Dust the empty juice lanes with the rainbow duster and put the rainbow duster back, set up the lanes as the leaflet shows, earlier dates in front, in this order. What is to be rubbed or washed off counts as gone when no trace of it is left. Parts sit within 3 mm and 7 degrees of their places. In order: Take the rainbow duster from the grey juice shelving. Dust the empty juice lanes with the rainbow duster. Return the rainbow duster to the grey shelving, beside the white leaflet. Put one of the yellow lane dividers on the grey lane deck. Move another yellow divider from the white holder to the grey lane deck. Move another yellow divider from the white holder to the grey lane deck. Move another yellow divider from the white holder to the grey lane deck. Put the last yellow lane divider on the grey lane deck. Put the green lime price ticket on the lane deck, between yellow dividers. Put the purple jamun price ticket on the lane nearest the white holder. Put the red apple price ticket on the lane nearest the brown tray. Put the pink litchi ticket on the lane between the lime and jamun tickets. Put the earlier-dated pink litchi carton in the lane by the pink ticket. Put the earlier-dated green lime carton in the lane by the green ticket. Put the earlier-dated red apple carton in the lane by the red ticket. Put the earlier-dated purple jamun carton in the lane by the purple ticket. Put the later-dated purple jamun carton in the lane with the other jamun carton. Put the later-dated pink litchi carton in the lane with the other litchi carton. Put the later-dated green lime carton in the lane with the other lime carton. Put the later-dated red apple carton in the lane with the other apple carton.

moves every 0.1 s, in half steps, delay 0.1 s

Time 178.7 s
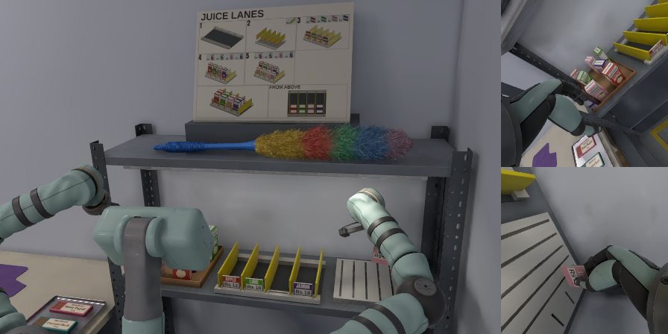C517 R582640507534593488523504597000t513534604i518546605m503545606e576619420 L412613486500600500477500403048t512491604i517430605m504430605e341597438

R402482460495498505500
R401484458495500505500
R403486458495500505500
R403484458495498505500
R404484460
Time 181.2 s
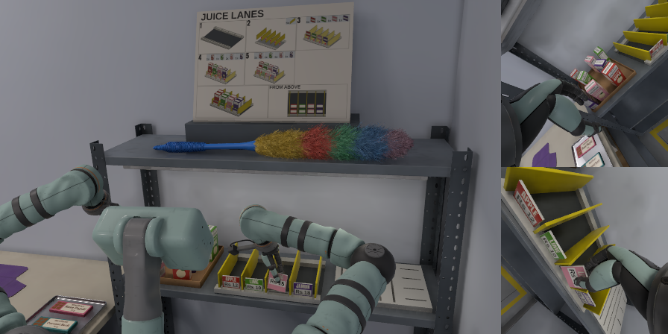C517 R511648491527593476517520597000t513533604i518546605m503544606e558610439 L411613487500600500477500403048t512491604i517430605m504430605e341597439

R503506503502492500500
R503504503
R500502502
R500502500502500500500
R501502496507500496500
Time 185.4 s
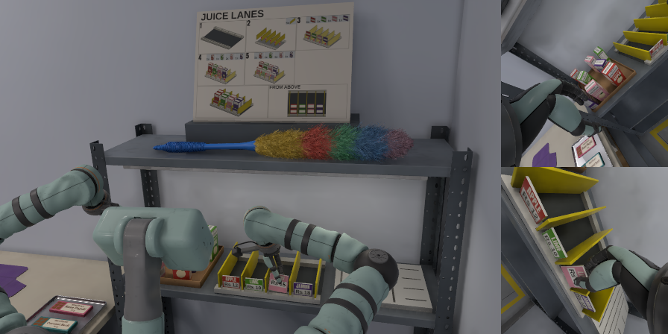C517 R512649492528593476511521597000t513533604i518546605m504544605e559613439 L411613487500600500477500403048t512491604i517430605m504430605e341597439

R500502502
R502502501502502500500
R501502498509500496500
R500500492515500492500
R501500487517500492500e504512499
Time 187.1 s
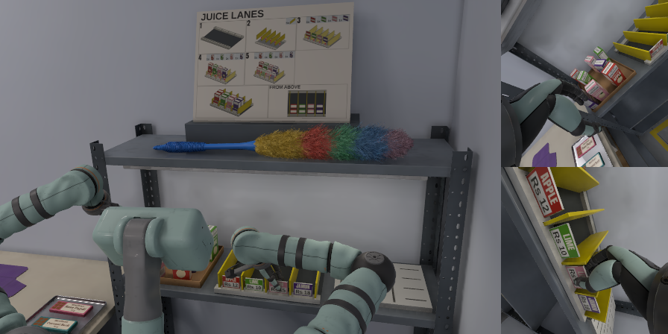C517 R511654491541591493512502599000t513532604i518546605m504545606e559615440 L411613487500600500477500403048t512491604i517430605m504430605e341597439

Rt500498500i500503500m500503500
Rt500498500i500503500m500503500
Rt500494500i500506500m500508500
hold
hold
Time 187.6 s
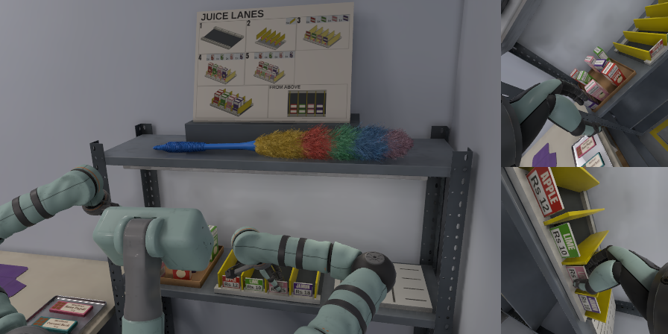C517 R511654491541591493512502599008t513529605i518550605m504549606e559615440 L411613487500600500477500403048t512491604i517430605m504430605e341597439

hold
hold
hold
R501488498
R501470498
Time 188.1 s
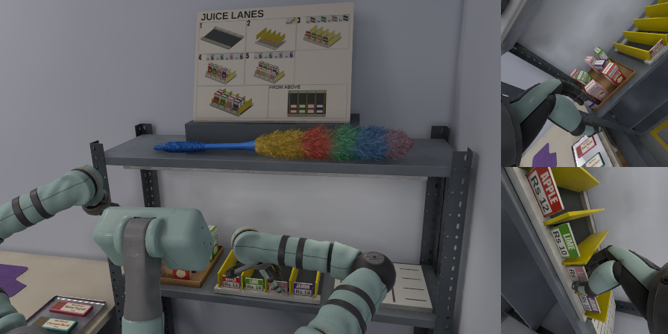C517 R511654491541591493512502599016t513525604i518554605m504554606e559615440 L411613487500600500477500403048t512491604i517430605m504430605e341597439

R498456492502498501500t500494500i500506500m500505499
R498450484503496505500t500489500i500511500m500511499
R497448472505492511500t500484500i500516500m500515500
R494444458508488517500m500512500
R491440449510486522500
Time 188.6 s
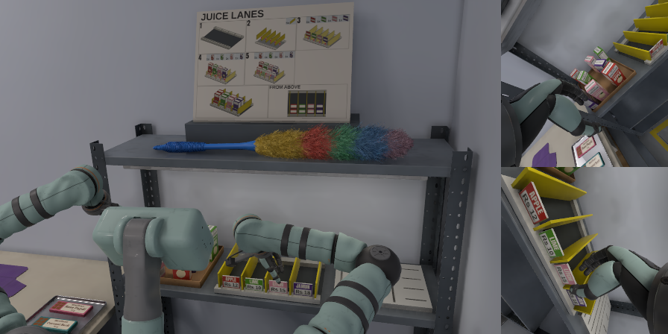C517 R511643488537593497508500600035t513516605i518563605m504563605e561610436 L411613487500600500477500403048t512491604i517430605m504430605e341597439

R488436441510484524500
R487436437511482526500
R484436436511482526500e532494453
R486444442510484522500
R489456453509488518500
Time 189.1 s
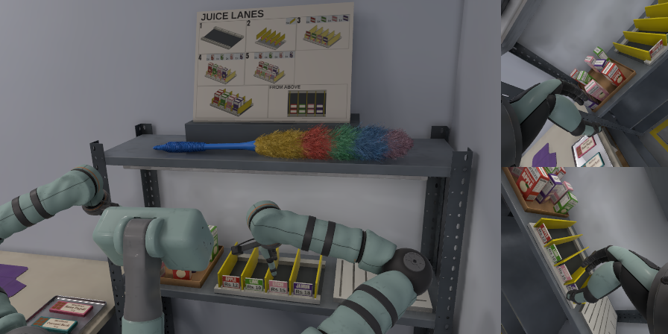C517 R507627473514598512494489599049t513508604i518570605m504570605e571605423 L411613486500600500477500403048t512491604i517430605m504430605e341597439

R492470469505492513500
hold
R499496496
hold
hold
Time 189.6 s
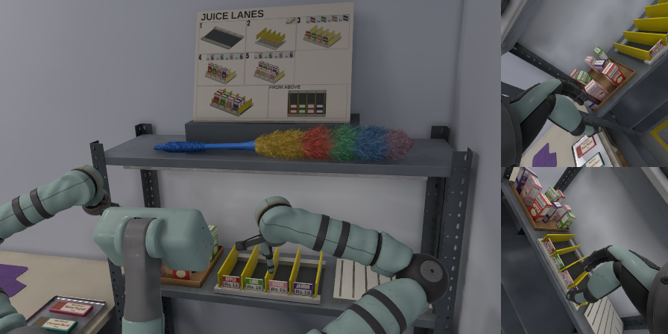C517 R505620467504598517489484598050t513508604i518570605m504570605e574604416 L412613487500600500477500403048t512491604i517430605m504430605e341597439

B502504504
B507516514
B513529526
B516538533
B517539534
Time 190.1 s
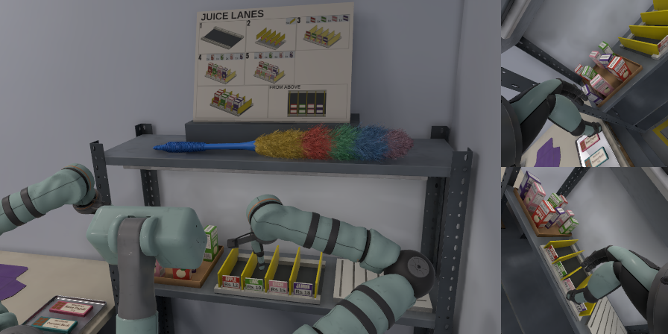C517 R496620472502598517485483597050t513508604i518570605m504570605e565604426 L402612488499600500481500402048t512491604i517430605m504430605e332597438

B514531527
B507516515
hold
hold
hold
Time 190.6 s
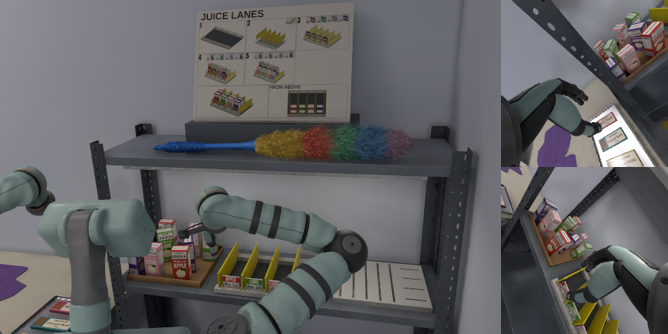C517 R471620483503598517477484596050t513508604i518570605m504570605e547604440 L376613491500600500489500401048t512491604i517430605m504430605e314597435

hold
hold
hold
hold
hold
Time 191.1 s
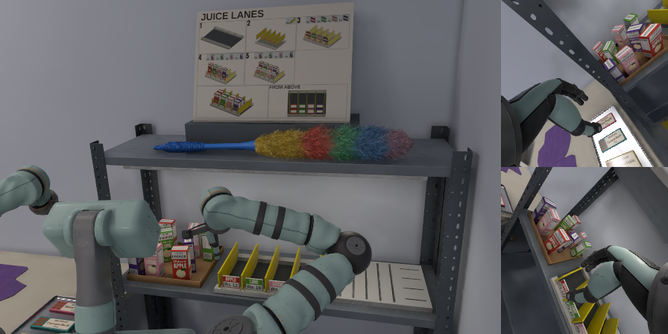C517 R471621483502599517477484596050t513508604i518570605m504570605e547604441 L377613491500600500489500401048t512491604i517430605m504430605e314597435

hold
R491502523499502496500m500501500
R479508550500504490500t500494500i500506500m500506500
R472514571501506485500t500493500i500507500m500507500
R469516582500508484500
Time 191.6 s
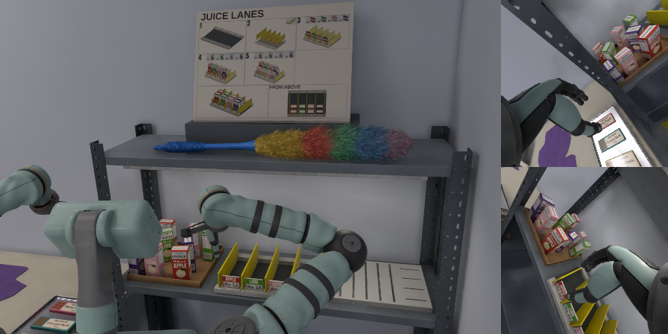C517 R471622488506598516478485596051t513507604i518571605m504572605e543605446 L377613491500600500489500401048t512491604i517430605m504430605e314597435

R465518585500508482500
R463518585502508481500
R463520585504510483500
R464520587504510483500e418526553
R463516585503510481500
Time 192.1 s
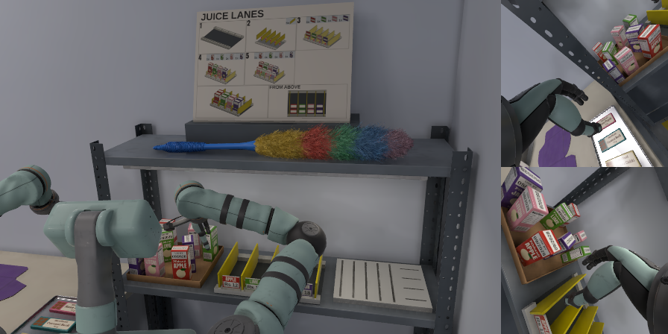C517 R462627512524596514484490598063t513501604i518577605m504577605e524607463 L377613491500600500489500401048t512491604i517430605m504430605e314597435

R465514585503510481500
R467506582502510485500
R471500581501510487500
R472498579499508488500
R473496575497508488500
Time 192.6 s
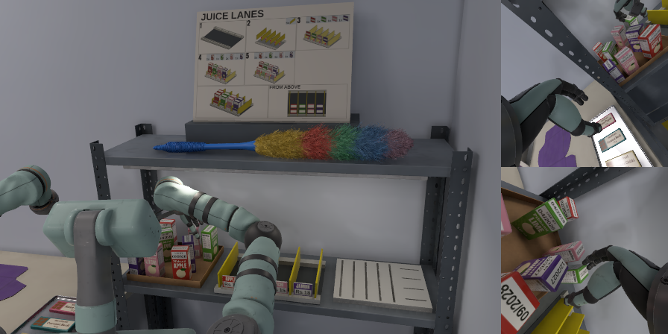C517 R453630536540591509493493600063t513501604i518577605m504577605e499610472 L377613491500600500489500401048t512491604i517430605m504430605e314597435

R475498564496508491500
R481500548494506493500
R494498524
R501496504
hold
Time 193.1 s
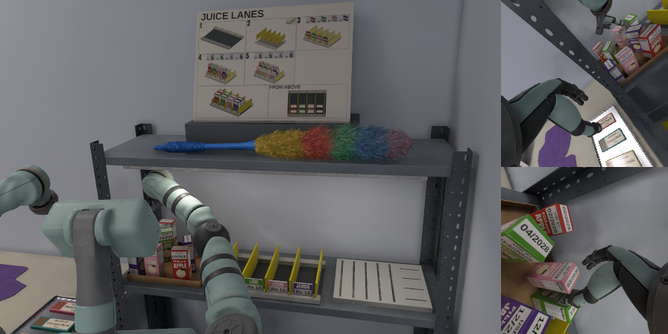C517 R447631552547588500499500600063t513501604i518577605m504577605e471609471 L377613491500600500489500401048t512491604i517430605m504430605e314597435

hold
R503498495500500500500
hold
R501502494
R503514495
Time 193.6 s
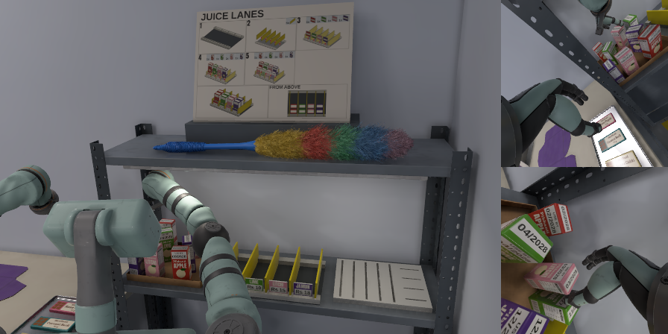C517 R447631552547588501499500600063t513501604i518577605m504577605e471609471 L377613491500600500489500401048t512491604i517430605m504430605e314597435

R505522495
R505524495
R503524495
R501522494
R502516493
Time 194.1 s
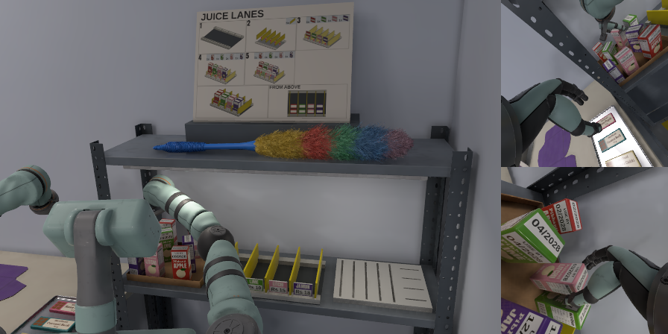C517 R447637552547588501499499600063t513501604i518577605m504577605e474613472 L377613491500600500489500401048t512491604i517430605m504430605e314597435

hold
hold
Rt500503500i500496500m500497500
Rt500505500i500494500m500495500
Rt500505500i500494500
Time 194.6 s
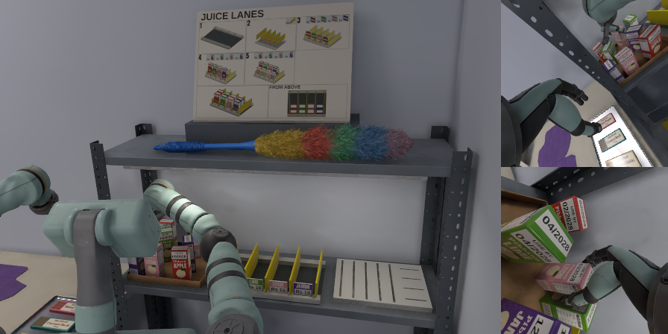C517 R447639552547588501499500600061t513502604i518576605m504576605e475614473 L377613491500600500489500401048t512491604i517430605m504430605e314597435

Rt500505500i500494500m500495500
Rt500505500i500494500m500495500
Rt500505500i500495500m500495500
Rt500505500i500495500m500495500
Rt500505500i500501500m500495500
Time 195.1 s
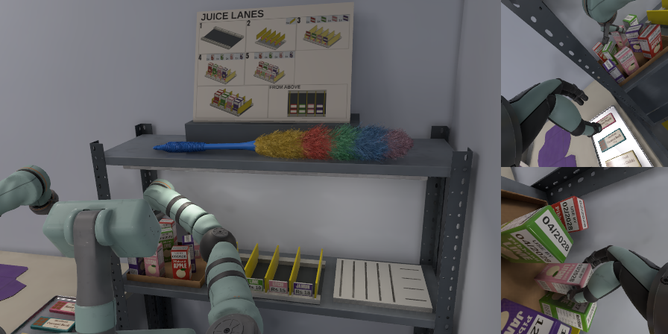C517 R447639552547588501499500600046t513509604i518568605m504568605e475614473 L377613491500600500489500401048t512491604i517430605m504430605e314597435

Rt499500500i500499500m499500500
Rt500508500i500495500m500498500
Rt501516498i500488499m500495499
Rt502523496i500485498m500492499
Rm500493498
Rt502523495i499484497m500491498
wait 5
R504496493
